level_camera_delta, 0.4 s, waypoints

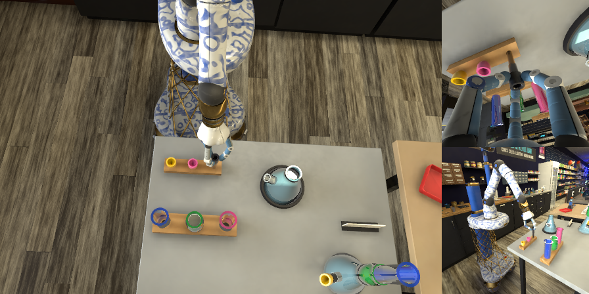R 25 972 339, 5 92 -39, 60 -34 -72, 22, tips 0 -18 146, 17 10 146, -16 9 146. Camera 1082, 4 93 36, 100 -5 0

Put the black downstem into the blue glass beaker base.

R504470498500500500484t500511495i486491492m513493493
